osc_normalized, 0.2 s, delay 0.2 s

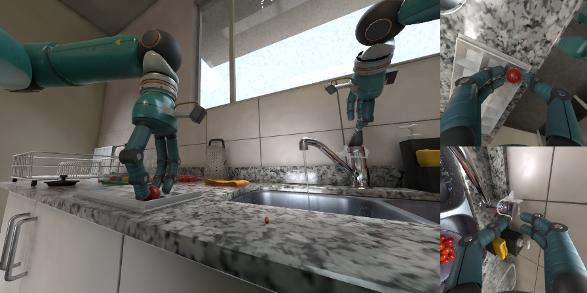R 718 -111 372, 82 0 -57, 57 -1 82, 21, tips 0 -20 145, 12 19 147, -12 19 147. L 322 250 203, 0 0 -100, -93 -36 0, 31, tips 0 24 145, 12 -23 146, -12 -24 147. Base. Head 29 -9. Camera 165 41 228, 86 48 15, 49 -87 0

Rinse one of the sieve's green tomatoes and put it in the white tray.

[0.000, 0.000, 0.000, 0.000, 0.000, 0.000, 0.65, 0.000, 0.000, 0.000, 0.000, 0.000, 0.000, 0.000, 0.000, 0.000, 0.010, -0.005, 0.113, 0.000, 0.000, -0.007, 0.51, 0.000, 0.000, 0.000, 0.000, 0.000, 0.000, 0.000, 0.000, 0.000, 0.000, 0.000, 0.000, 0.000, 0.000]
